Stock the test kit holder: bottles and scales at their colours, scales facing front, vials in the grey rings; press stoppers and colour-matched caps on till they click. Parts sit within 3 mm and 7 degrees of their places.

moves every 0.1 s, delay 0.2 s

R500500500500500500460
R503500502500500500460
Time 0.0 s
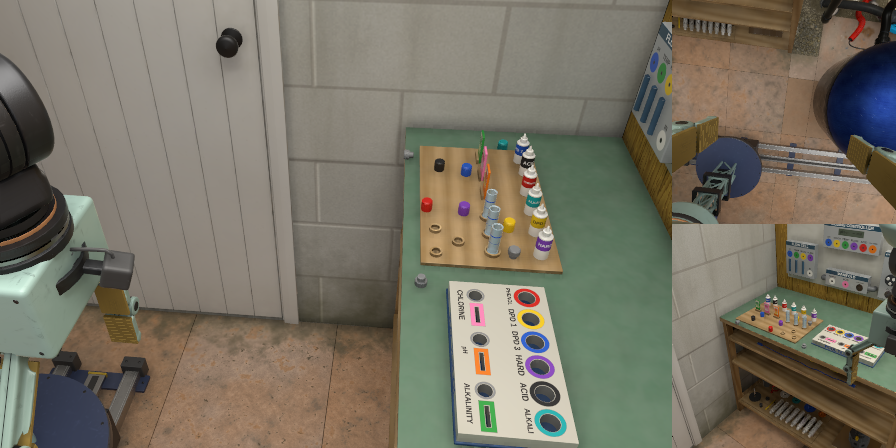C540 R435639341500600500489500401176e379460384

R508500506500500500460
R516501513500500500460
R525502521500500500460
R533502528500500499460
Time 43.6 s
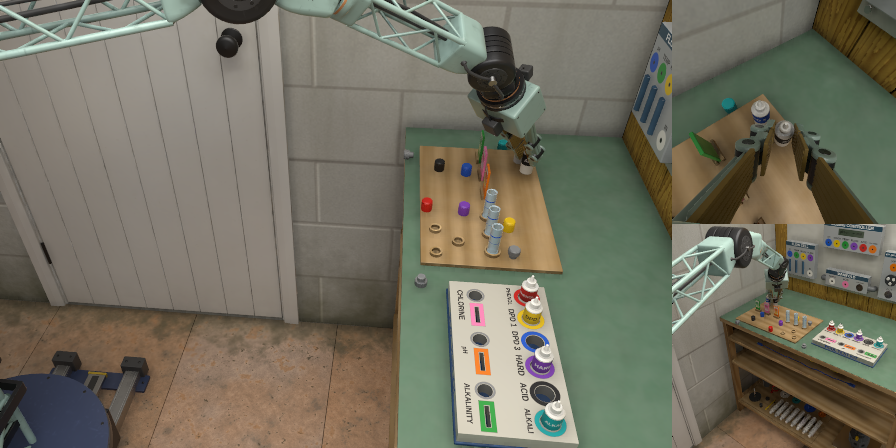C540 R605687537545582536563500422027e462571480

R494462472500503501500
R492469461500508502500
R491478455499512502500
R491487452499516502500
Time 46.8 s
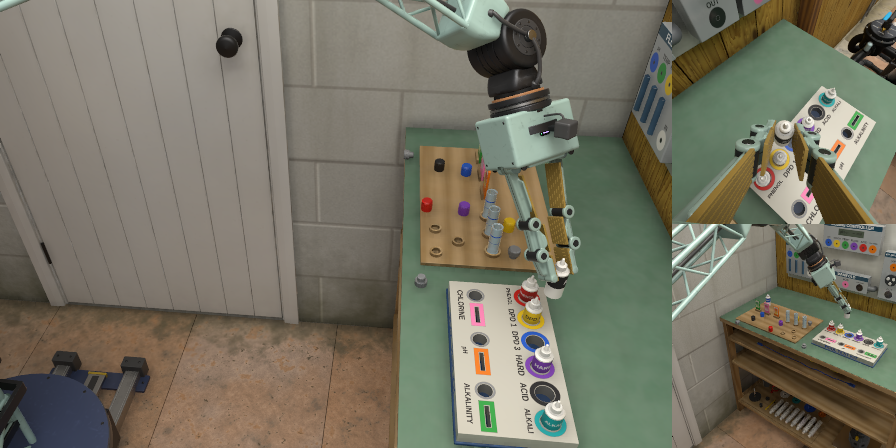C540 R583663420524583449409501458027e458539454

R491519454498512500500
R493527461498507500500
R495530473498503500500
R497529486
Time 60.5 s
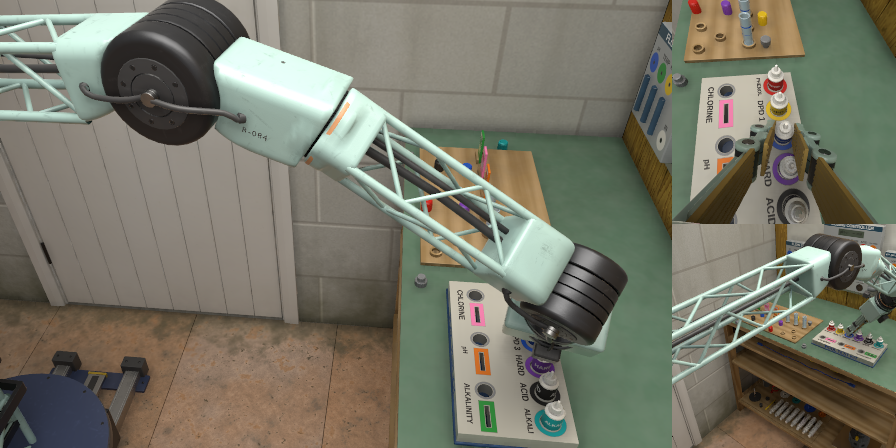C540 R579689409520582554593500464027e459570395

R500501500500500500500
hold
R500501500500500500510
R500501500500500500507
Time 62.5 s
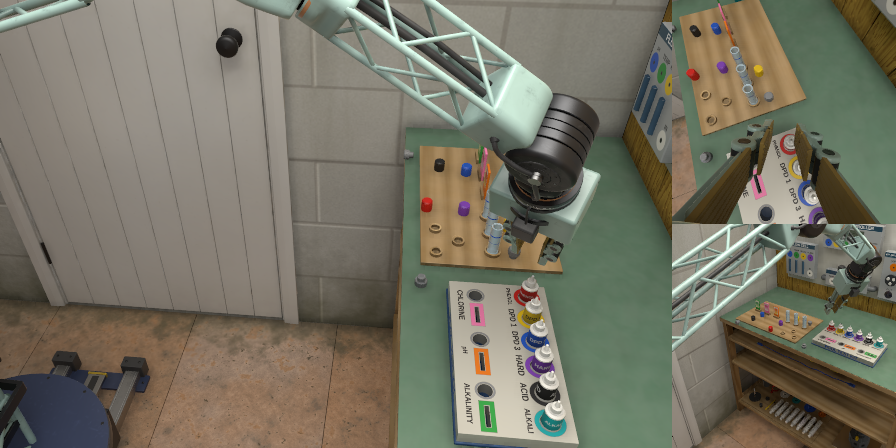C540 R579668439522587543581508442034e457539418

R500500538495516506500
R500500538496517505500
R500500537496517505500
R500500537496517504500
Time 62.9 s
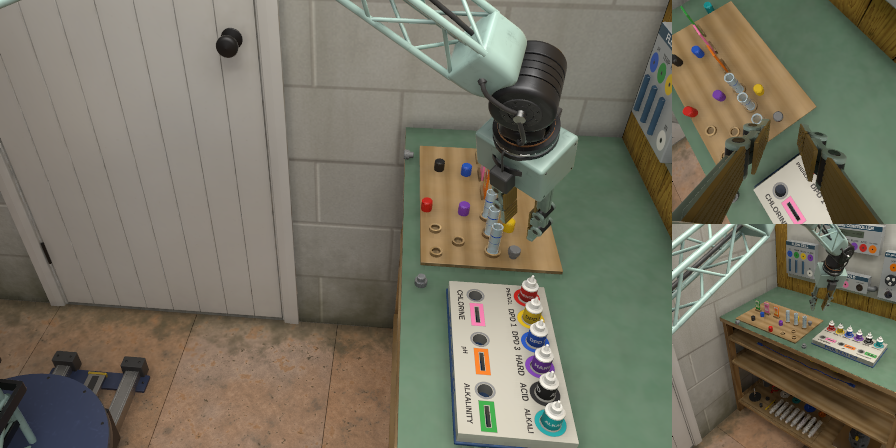C540 R579668457523592532563511423044e456533434

R500501537496517504500
R499499538496517503500
R500500539496517502500
R500500541496517502500
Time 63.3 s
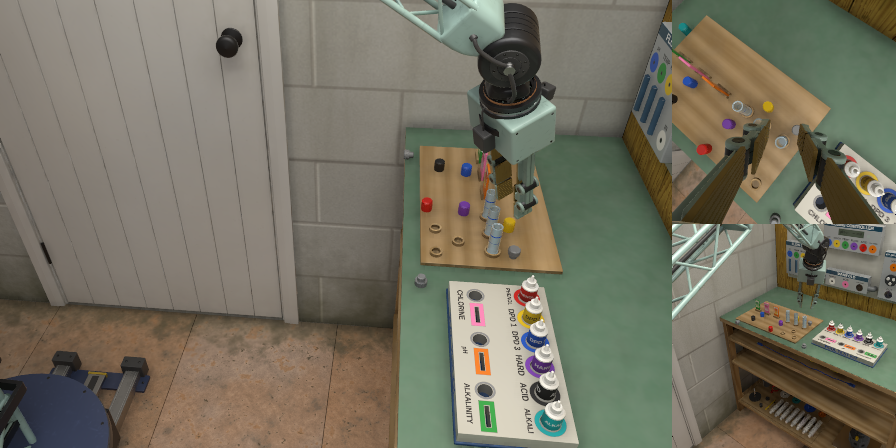C540 R579668473524595521540510409044e455531449

R500500542496517502500
R500502546496517501500
R500503549496517500500
R500506550496516499500
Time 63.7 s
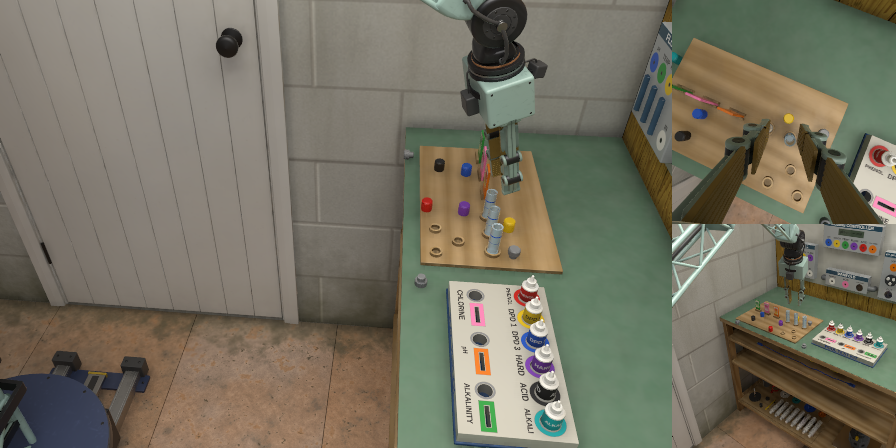C540 R578668491524597509515506401044e454533466

R500510547497513499500
R500514537498507499500
R501515524
R500512512
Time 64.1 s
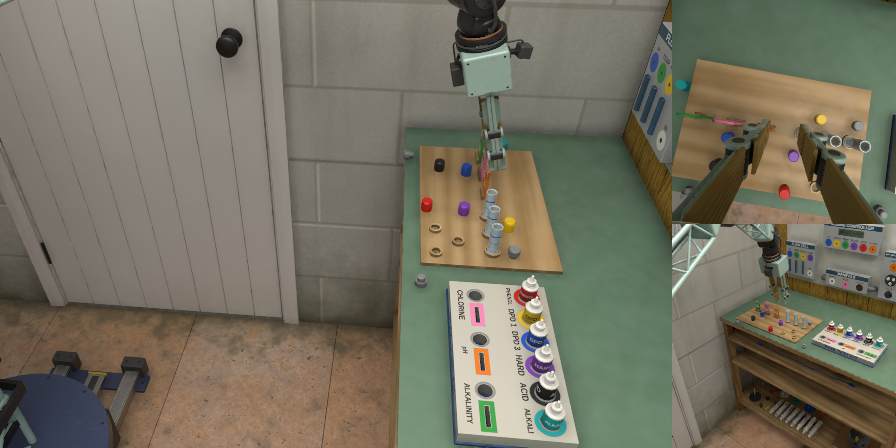C540 R578671512525597498492500400044e453542484

R500508504
R499504500
hold
hold
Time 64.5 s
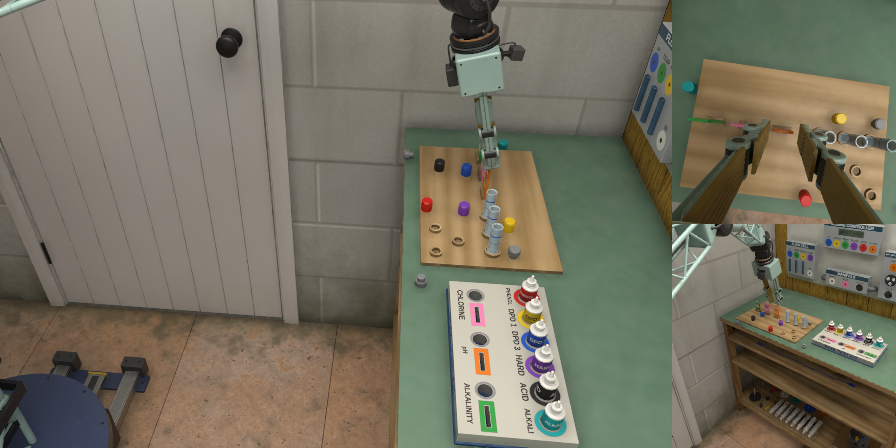C540 R578676519525597497490499401044e454547489

hold
R501505500
R501510500
R501516500
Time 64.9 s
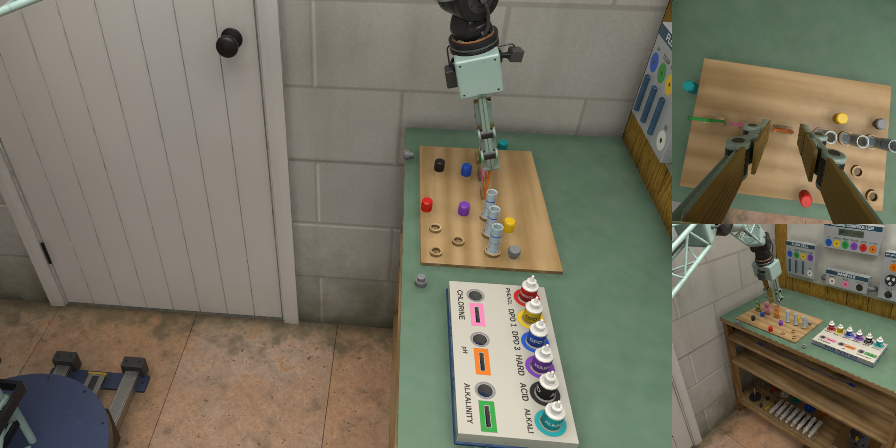C540 R578676519526597497490500400044e454547488

R500517500
R500513500
R500509500500501500500
R500505500
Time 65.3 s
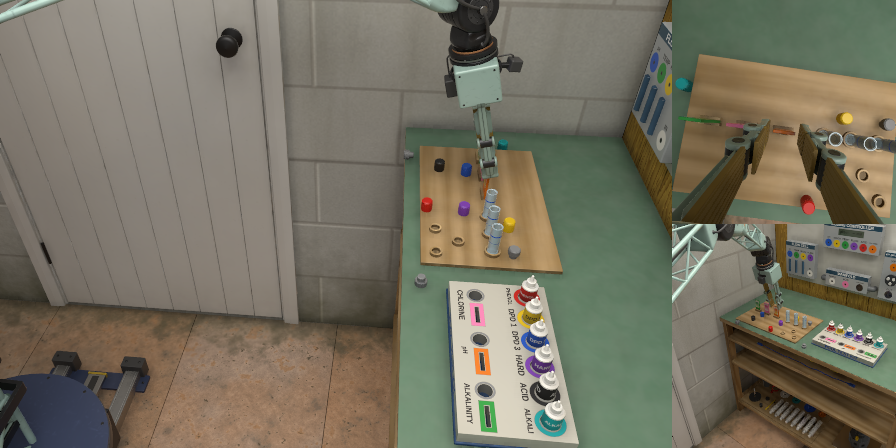C540 R579682519525597497490500400044e455551489

R500504500
hold
R500500500500500500486
hold
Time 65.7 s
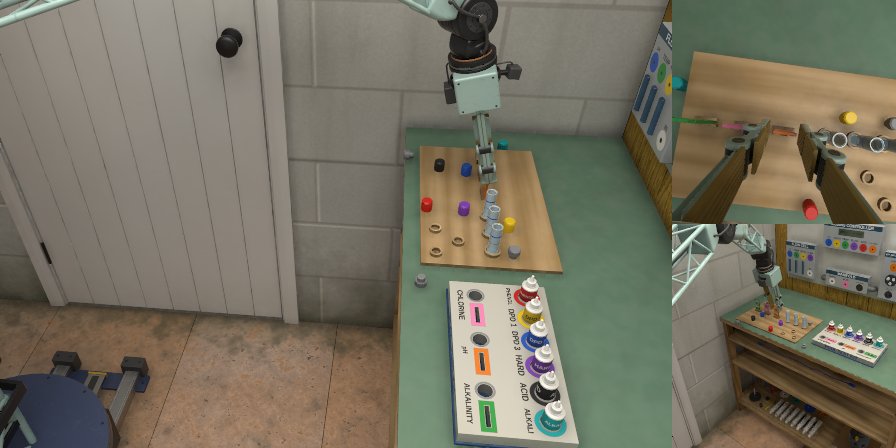C540 R579685519525597497489500401044e455553489

hold
hold
hold
hold
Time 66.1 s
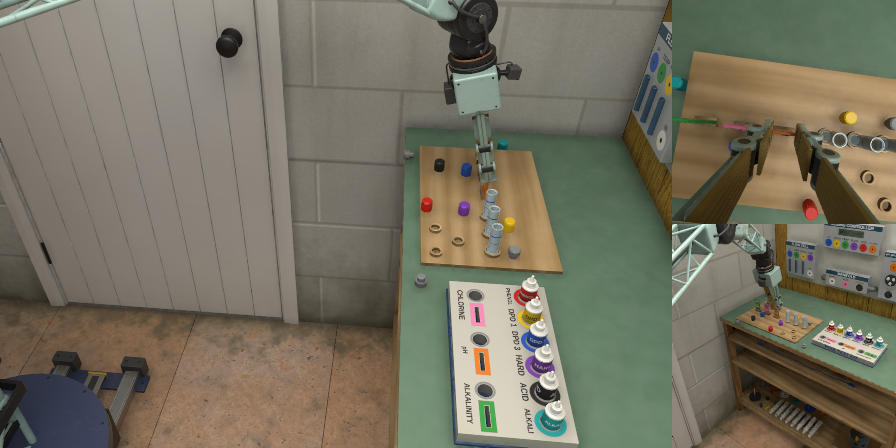C540 R579685519525597497489500401033e455553489

R500499500
R500494500
R499486500
R499475498
R499467494
R497463483
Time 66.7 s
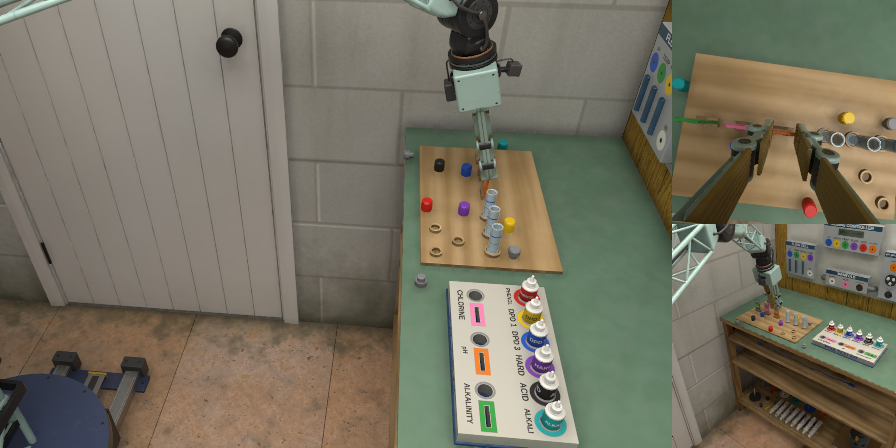C540 R578682519526597497489500401033e455551489

R494466471
R492476459
R490486452
R490495447500500501500
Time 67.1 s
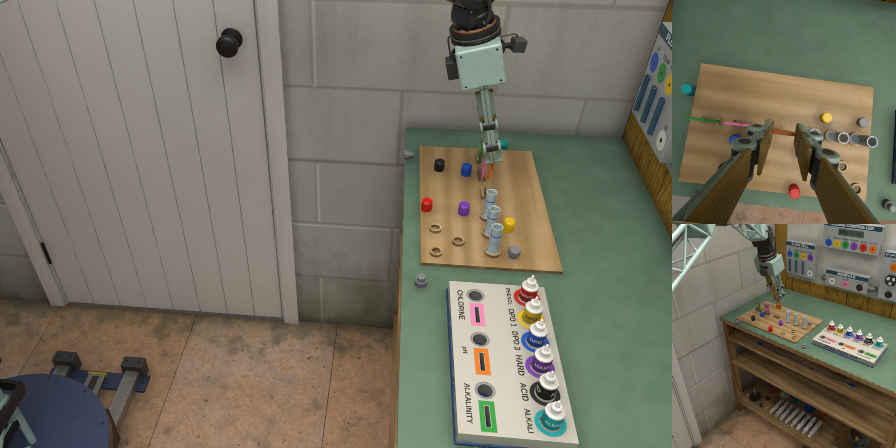C540 R577667512526596497489500401033e452537484

R489498446
R488500446
R489500447
R489500447
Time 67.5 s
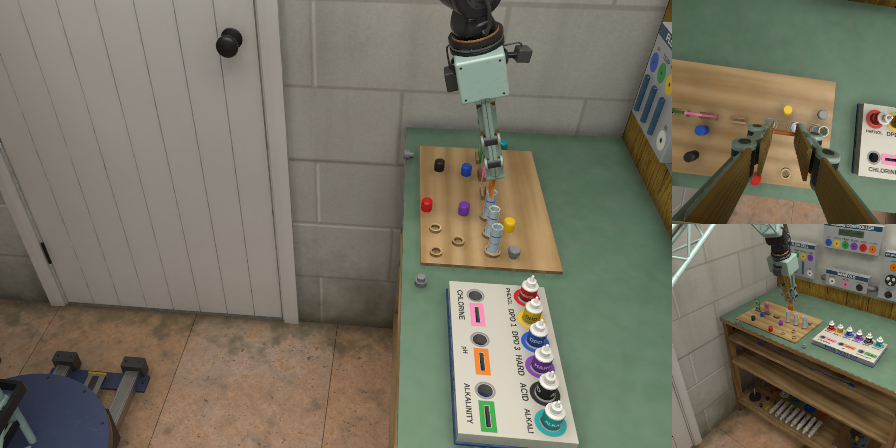C540 R573664489527596498490501401033e449524470

R489499446
R488500446
R489500446
R489500446
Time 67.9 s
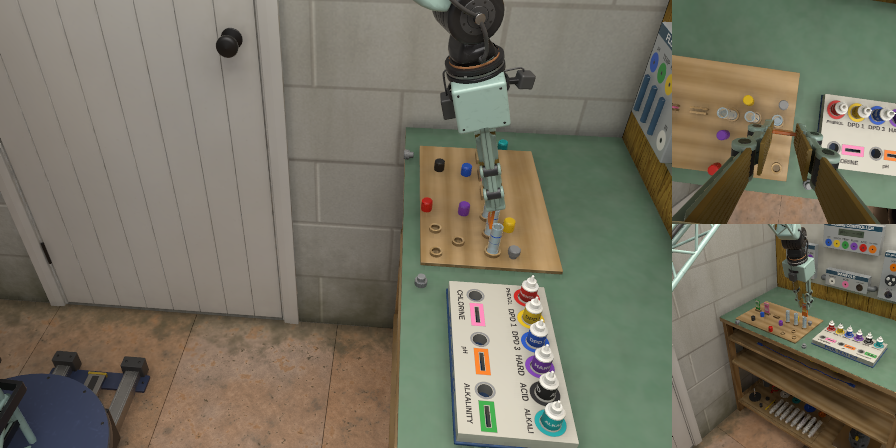C540 R568664466526596498490501401033e448517457

R489500447
R489500447
R489500446
R489502446
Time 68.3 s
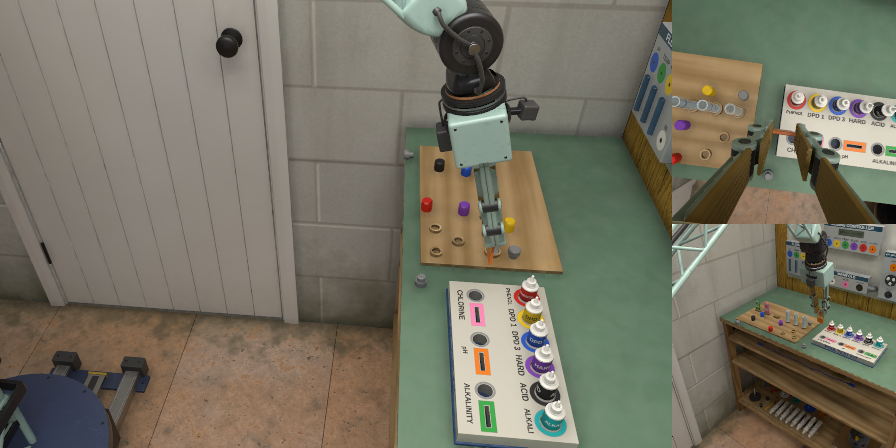C540 R563664442526597498490501401033e446512443

R489506447
R489511450
R491516454
R494520467
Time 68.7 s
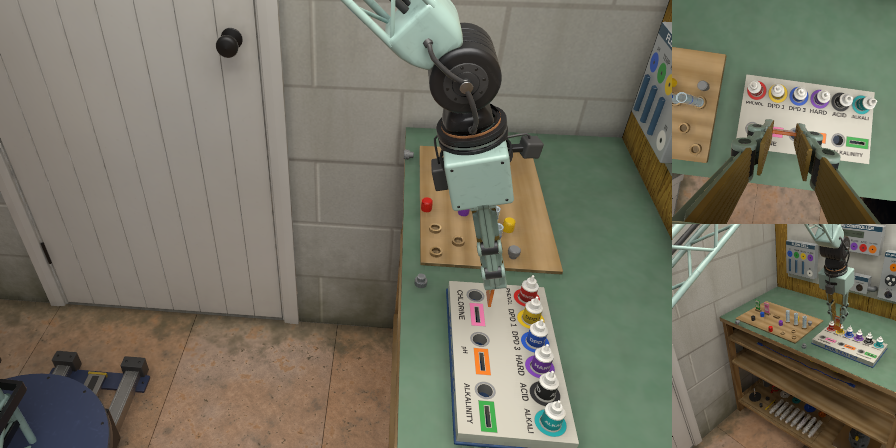C540 R558665418526597498490501401033e444510428

R496522481
R498516492
R499510497
R499504500
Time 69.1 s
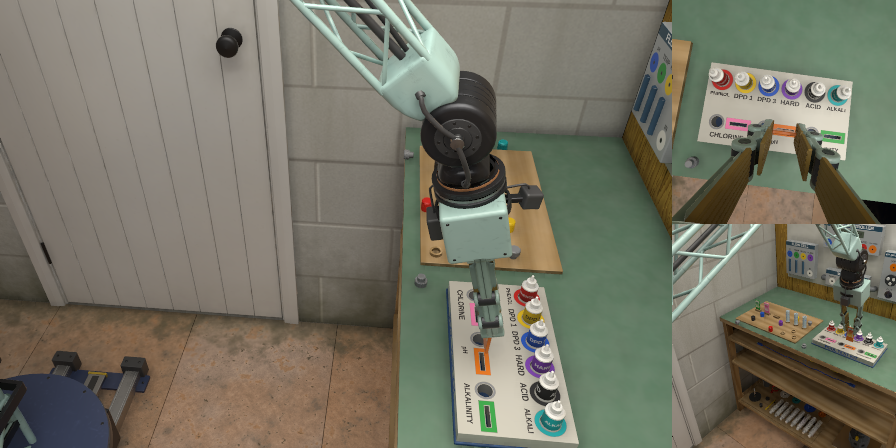C540 R555673403525597498490501401033e445514419

hold
hold
R500502500
R501505500500500499500
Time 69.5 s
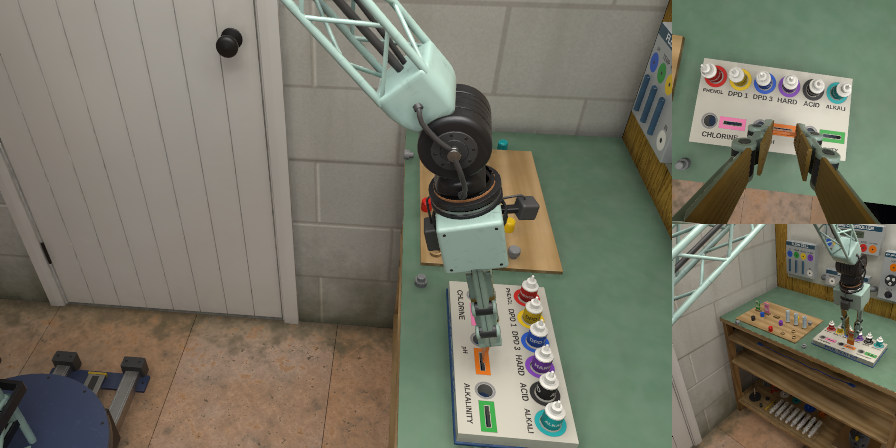C540 R555676403526597497489500401033e446516419

R501507500
R500507500
R500507500
R500508500
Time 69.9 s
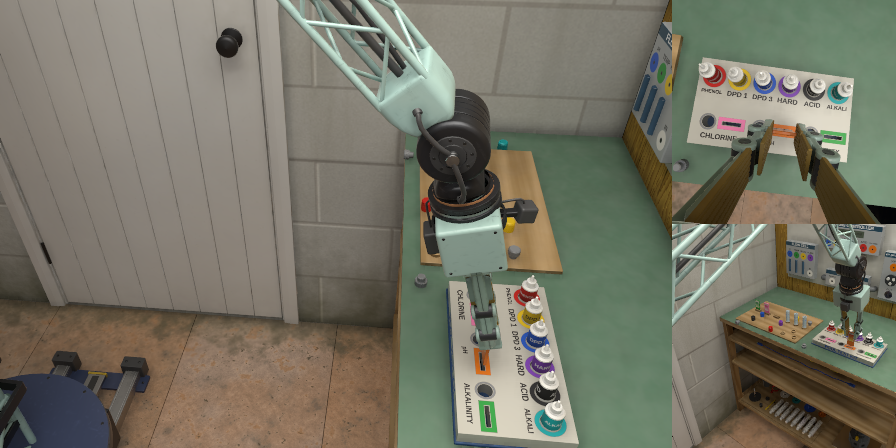C540 R555678403526596497489500401033e447517419

R500508500
R500509500
R500510500
R500510500
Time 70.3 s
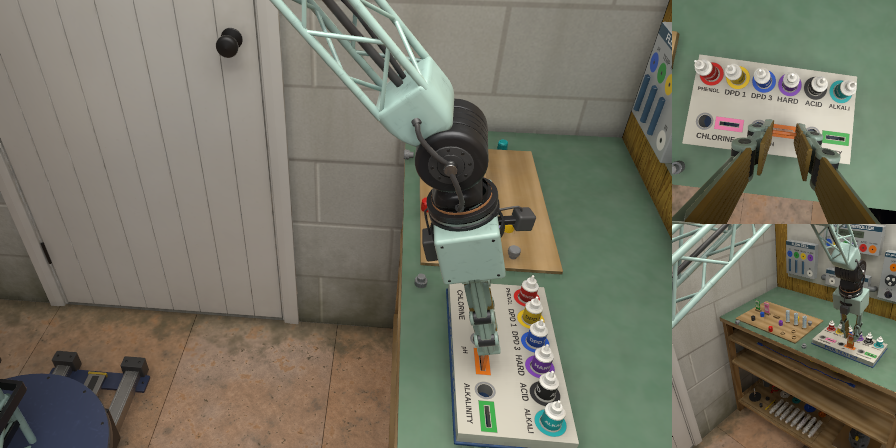C540 R555681403526596497489500401033e448519418

R500507500
R500505500
hold
hold
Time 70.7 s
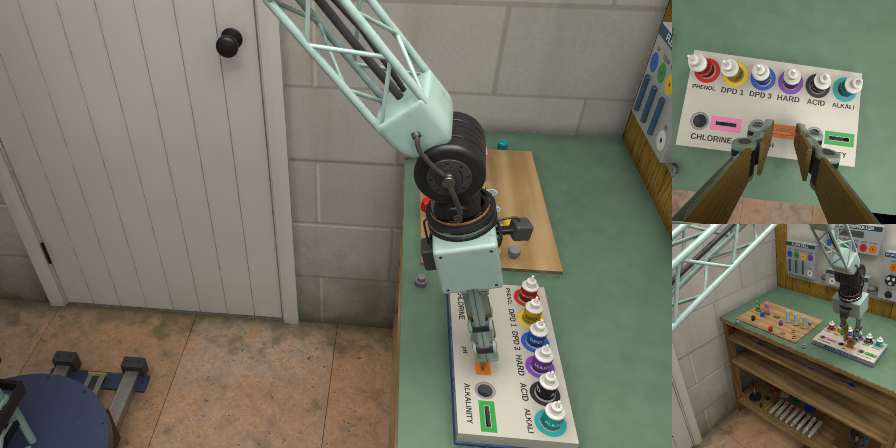C540 R555685403526596497489500401033e449521418

hold
R500501500500500500510
R500501500500500500507
hold
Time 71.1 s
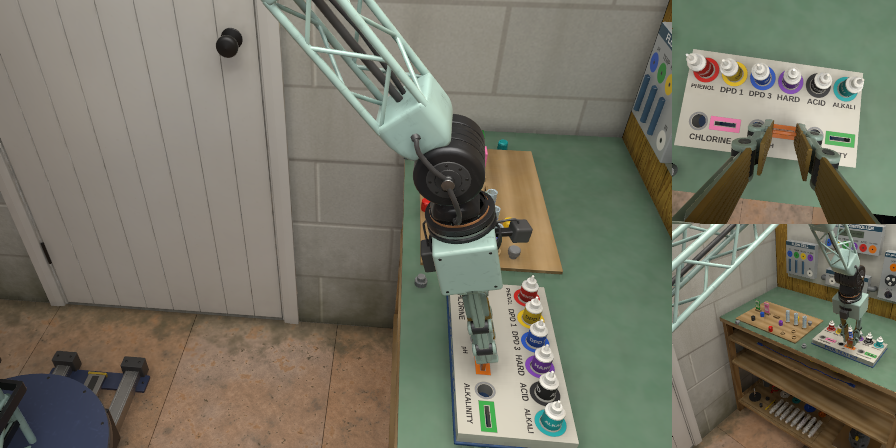C540 R555686403526596497489500401033e449522418

hold
R500496500
R500490500
R500483501
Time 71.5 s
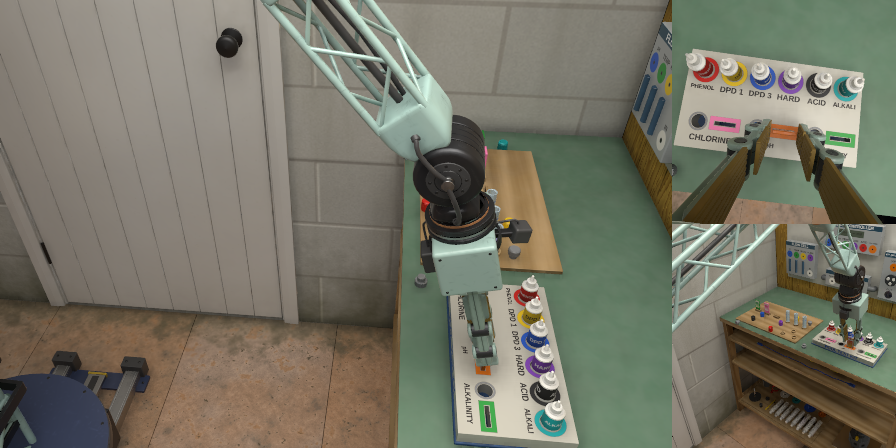C540 R555686403526596497489500401041e449522418

R500477503
R502477511
R505483524
R508491538
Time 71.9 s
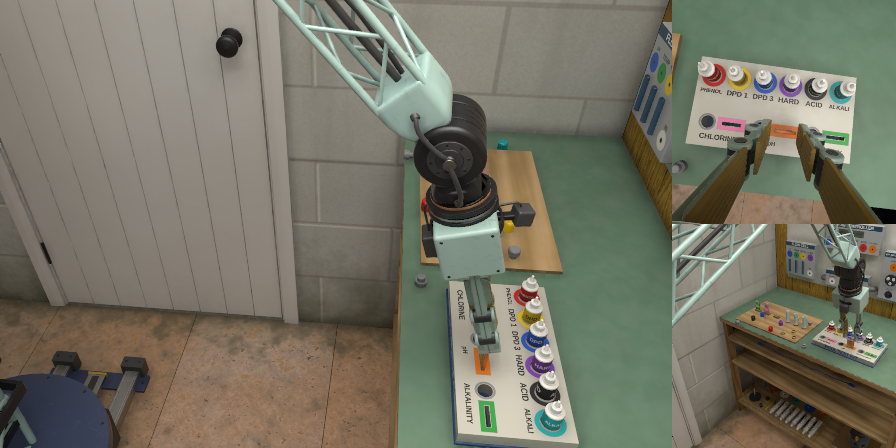C540 R555678404527596497489500401041e447517419

R509496547
R510499553
R510501554
R511501554500499500504
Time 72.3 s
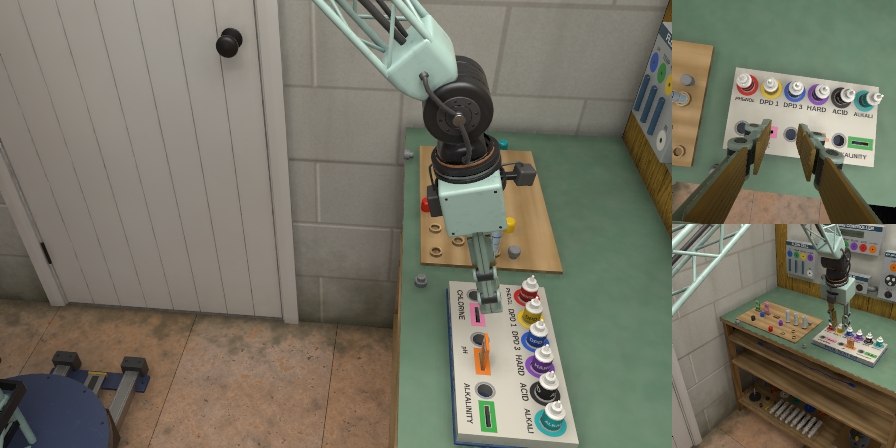C540 R559674421526596497489500401041e447515428

R511500553
R510500553501500500500
R510500554
R511500554
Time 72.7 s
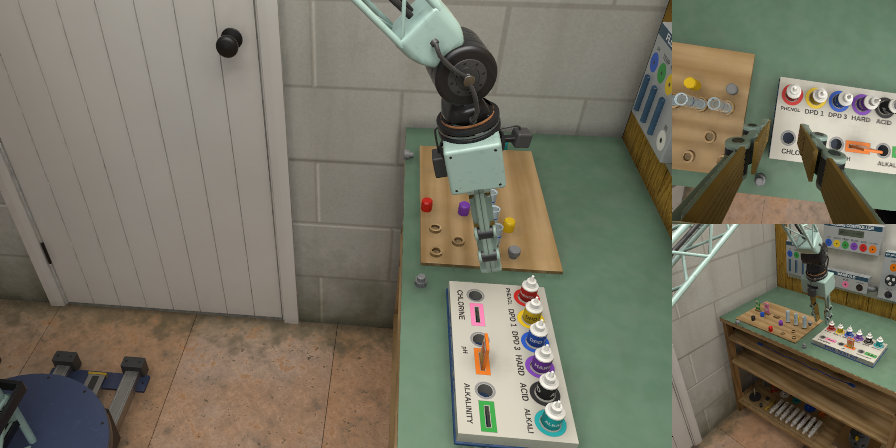C540 R563674445526597496490499401045e449518443

R511500554
R511500553
R510501554
R510501554
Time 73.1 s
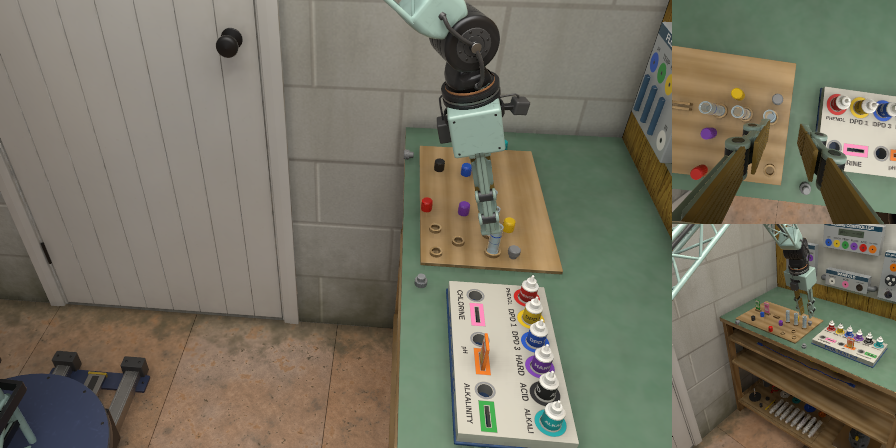C540 R568674469525597497489499401045e451523458

R510499554
R510500553
R511501553
R511501554501499499500
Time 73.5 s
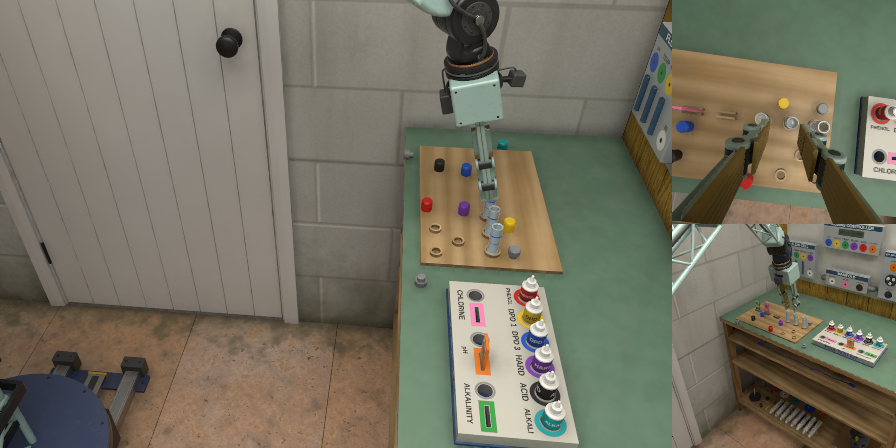C540 R572674493525597497489499401045e452530472

R511501554
R511501553
R511502551
R509503545
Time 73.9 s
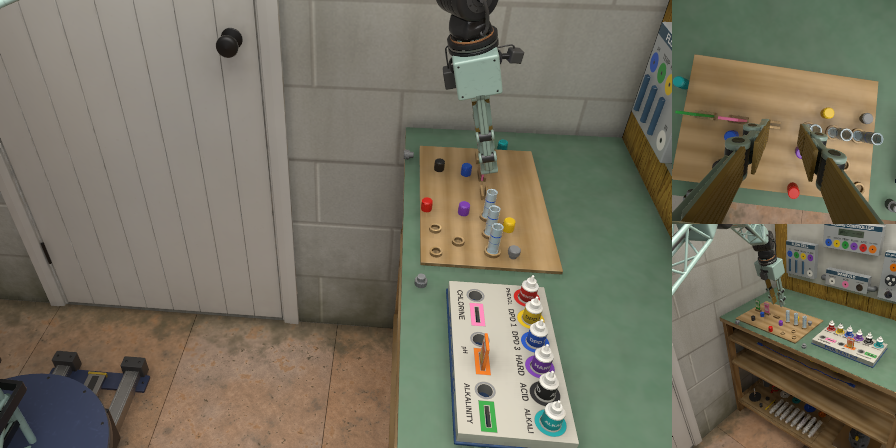C540 R576674516525597497490499401045e453542485

R507504535
R505503523
R503504513
R502503506
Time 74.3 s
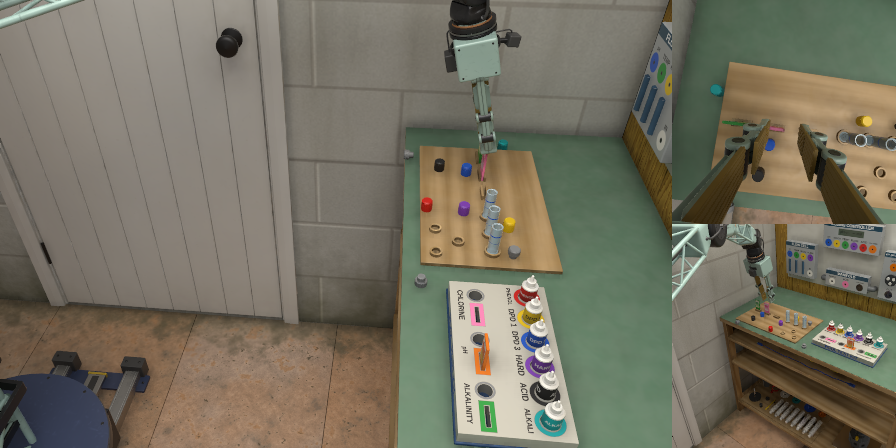C540 R580675534525597496490499401045e453556496

R502501502
hold
hold
R500504499
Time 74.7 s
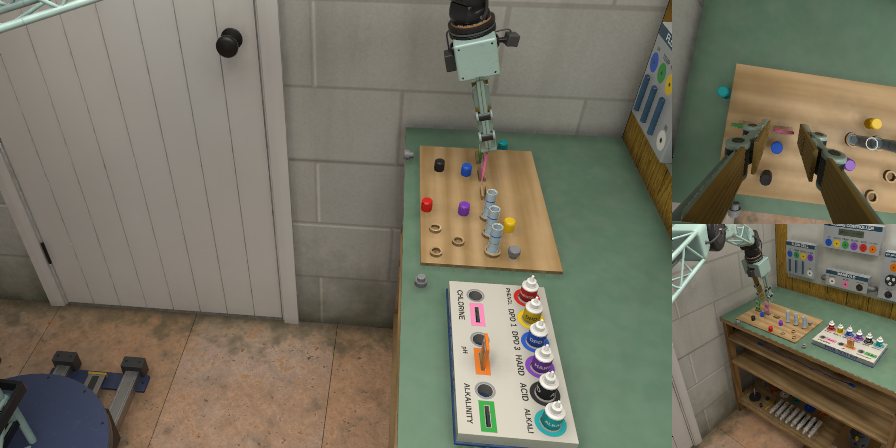C540 R580676537526597497490500400045e454560498

R500510499
R500516500
R500517500500501500500
R500514500
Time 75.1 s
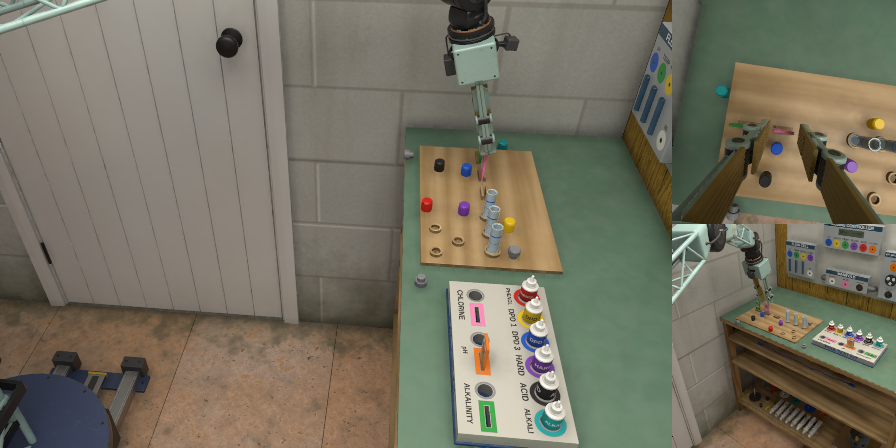C540 R580679536526597497490500400045e454560498

R500509500
R500505500
R500502500
R500502500
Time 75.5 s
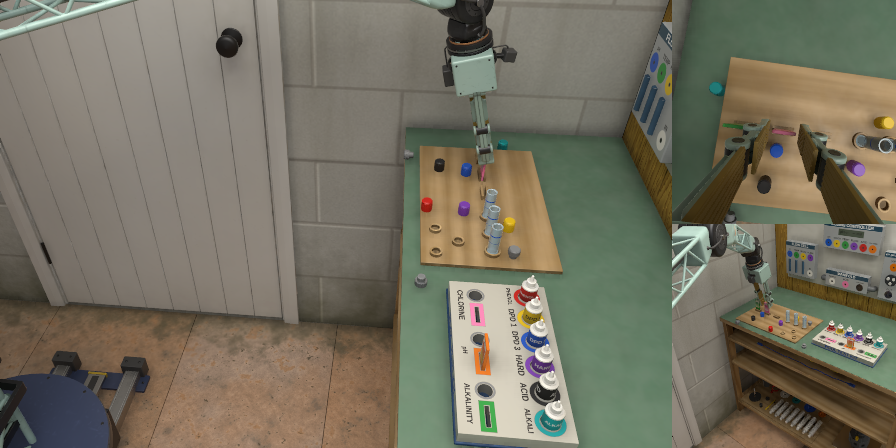C540 R580684536526597497489500401044e454564498

hold
R500500500500500500485
hold
hold
hold
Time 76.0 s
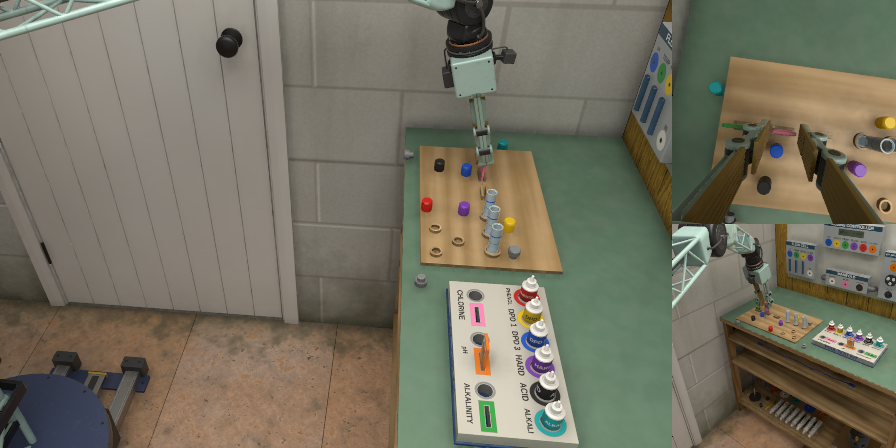C540 R580685536526597497489500401044e455564498

hold
hold
R500499500
R500494500
R500487500
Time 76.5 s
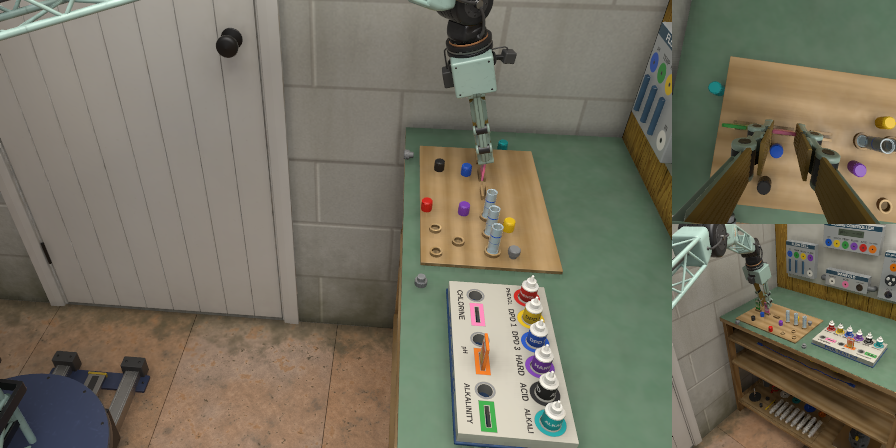C540 R580685536526597497489500401033e455565498

R499477498
R498471494
R496467483
R494468472
